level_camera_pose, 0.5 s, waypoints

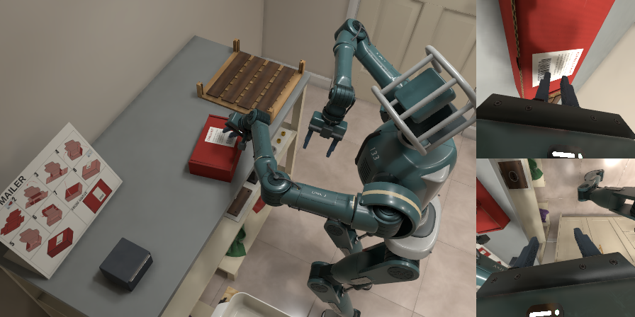R 256 1135 921, -24 95 -20, 93 17 -32, 70. L -40 1261 1103, -51 77 39, -76 -61 22, 21. Base. Camera 1365, 0 79 61, 100 0 0
R564784480476595480593517468070 L490815526449577539424439522021 B500500500

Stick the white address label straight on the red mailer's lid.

L502800509448576539424438521062
